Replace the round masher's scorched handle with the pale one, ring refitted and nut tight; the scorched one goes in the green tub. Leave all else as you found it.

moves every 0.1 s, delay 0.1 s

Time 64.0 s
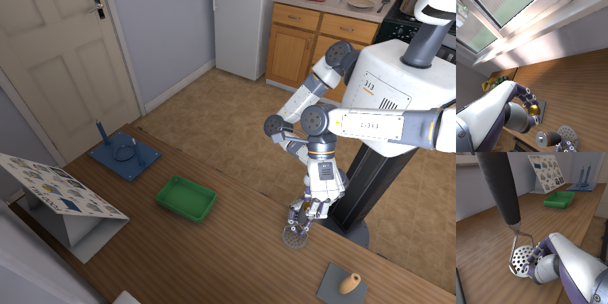C547 R560711356486573433402500521000t519535623i517555623m506544572r490541564l478539558e553679455 L548644335500600500497500600017t514469624i524438625m506436625r490457556l478459551e608564313

L480513458500518500500
L482523464500518501500e512526474
L485531470500518501500e509531475
L489541477500518500500e507537476
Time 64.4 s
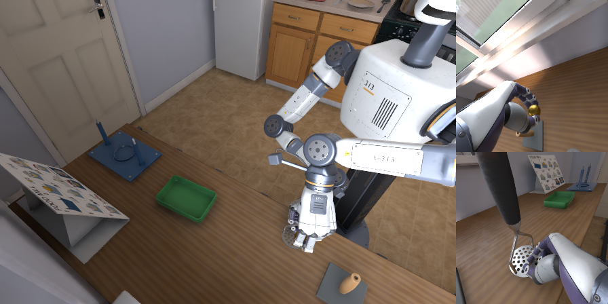C547 R560711356486573433402500521000t519535623i517555623m506544572r490541564l478539558e553679455 L541652319500600500523500597017t514469624i524438625m506436625r490457556l478459551e613574303

L492546483500517500500t505472489i497515494e505538480
L494550488500517501500e506540481
L494550490500517501500e505536485
L495551491500516501500e505538487
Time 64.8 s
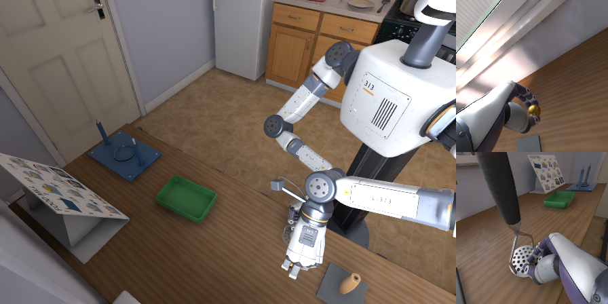C547 R560711356486573433402500521000t519535623i517555623m506544572r490541564l478539558e553679455 L538672313501600500547500589017t514469624i524438625m506436625r490457556l478459551e614590295

L495551491500516501500e505540489
L495551491500516501500e504535492
L495548492500515501500e503531495
L496541494500513500500e504530496
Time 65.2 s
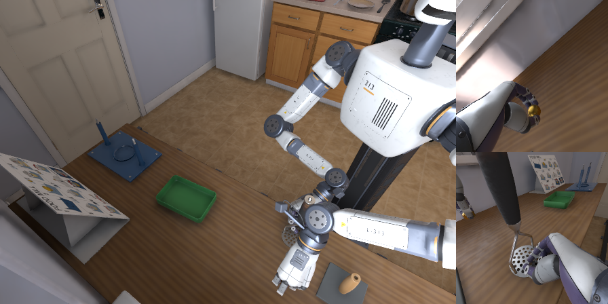C547 R560711356486573433402500521000t519535623i517555623m506544572r490541564l478539558e553679455 L536693309501600499565500576017t514469624i524438625m506436625r490457556l478459551e616605291

L497532495501510500500
L498524497
L498518499500502501500
L498516500
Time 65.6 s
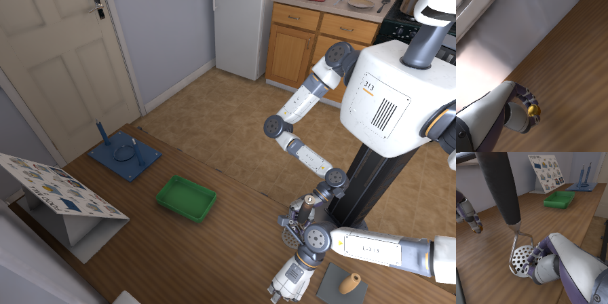C547 R560711356486573433402500521000t519535623i517555623m506544572r490541564l478539558e553680455 L536704308501600500572500569017t514469624i524438625m506436625r490457556l478459551e616613291

L499516499
L499516499
L499515500
L499509500
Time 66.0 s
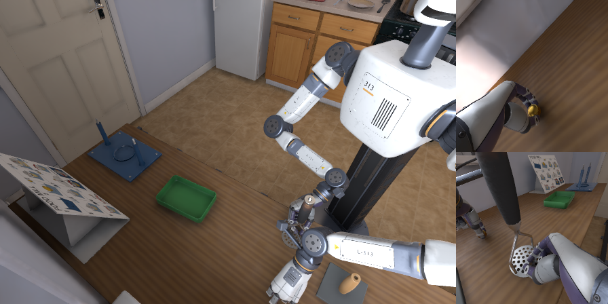C547 R560711356486573433402500521000t519535623i517555623m506544572r490541564l478539558e553680455 L536710308500600499572500569017t514469624i524438625m506436625r490457556l478459551e615617292

hold
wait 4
L500501500
hold
L499501500
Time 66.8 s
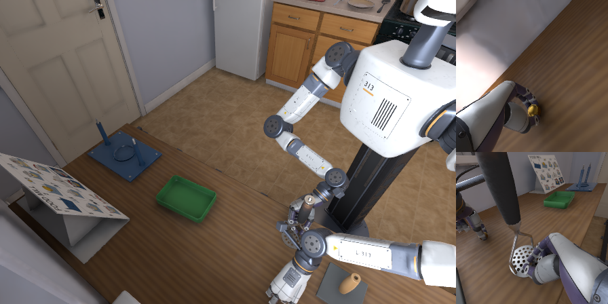C547 R560711356486573433402500521000t519535623i517555623m506544572r490541564l478539558e553680455 L536711308500600500572500569017t514469624i524438625m506436625r490457556l478459551e615617292

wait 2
Lt502485496i498508498m500507498
Lt499500500i500501500m500501500
Lt500502500i500498500m500498500
Lt500503500i500496500m500496500
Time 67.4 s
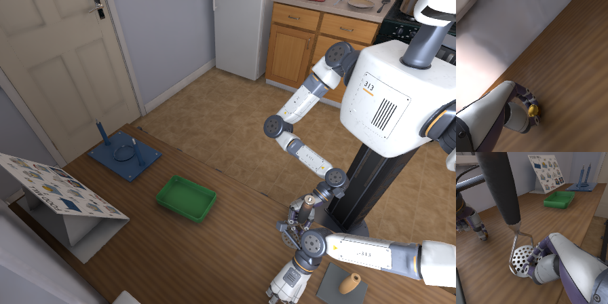C547 R560711356486573433402500521000t519535623i517555623m506544572r490541564l478539558e553680455 L536711308500600500572500569022t514472625i525436625m506434626r490457556l478459551e615617292

Lt501510499i500489499m500490499r500501502l500501501
Lt501512499i500488500m500488499r500500504l501503503
Lt501508500i499492500m500494500r500502505l501502505
Li499498500r500501503l500501503
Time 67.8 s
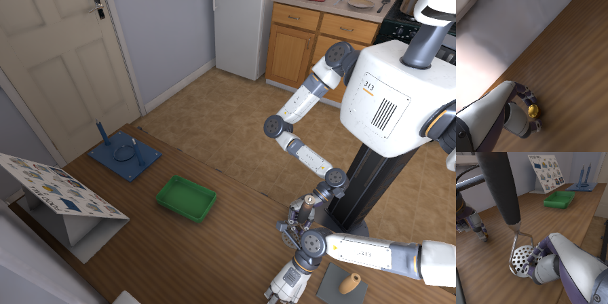C547 R560711356486573433402500521000t519535623i517555623m506544572r490541564l478539558e553680455 L536711308500600500572500569043t515482624i524424625m506423625r490458560l479461554e615617292

Lm501501500r500500502l500500502
Lt500499500r500500502l500500502
L500494499
L500481499r500500502l501500502e503485498
L501470501r500500502l501500502
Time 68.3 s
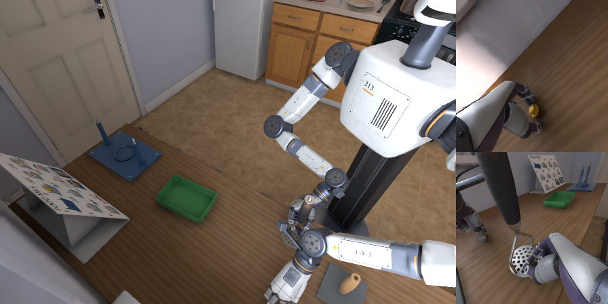C547 R560711356486573433402500521000t519535623i517555623m506544572r490541564l478539558e553680455 L536709308500600500572500569042t515482625i524425625m507424625r490459563l478461557e616614291

L504465504500501500500
L509462507500502500500r500501501
L514458510501503499500r500501501e520476494
L516456512501504499500l500500501e523475494
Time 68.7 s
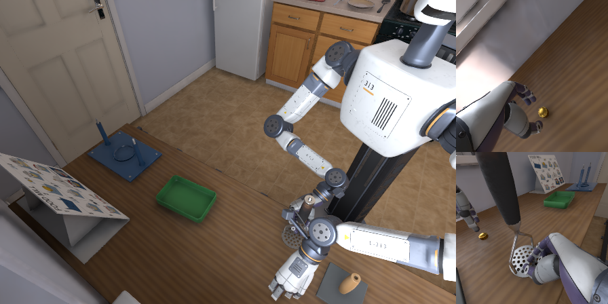C547 R560711356486573433402500521000t519535623i517555623m506544572r490541564l478539558e553679455 L539692311500600499574501568042t515482625i524425625m507424625r490459565l479461559e623605289

L516455513500505500500e524477495
L516456512500504499500e522478497
L517455512500504499500e521479499
L516456513500504499500
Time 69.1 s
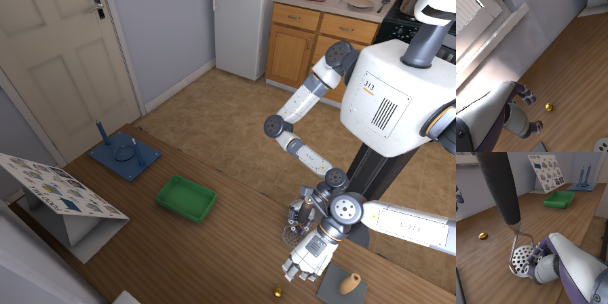C547 R560711356486573433402500521000t519535623i517555623m506544572r490541564l478539558e553679455 L547673316500600500578500563042t515482625i524425625m507424625r490460566l479461560e632596287

L516455513501504500500
L516457516501504499500
L514459522500505499500e511481503
L510467531500505499500e499479506
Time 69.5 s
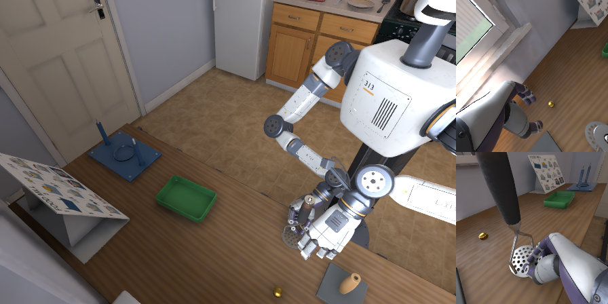C547 R560711356486573433402500521000t519535623i517555623m506544572r490541564l478539558e553679455 L554653323500600500582500558042t515482625i524425625m507424625r490460566l479461560e640589287

L505477540501505499500e485479509
L501487544501504499500e474481511
L497494545500504500500e467482514
L497502539500504500500
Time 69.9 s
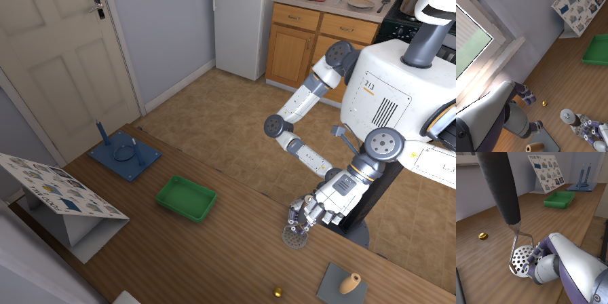C547 R560711356486573433402500521000t519535623i517555623m506544572r490541564l478539558e553679455 L557644340500600500585500552042t515482625i524425625m507424625r490460566l479461560e631580292

L497508527
L498514515
L498518506
L499520501
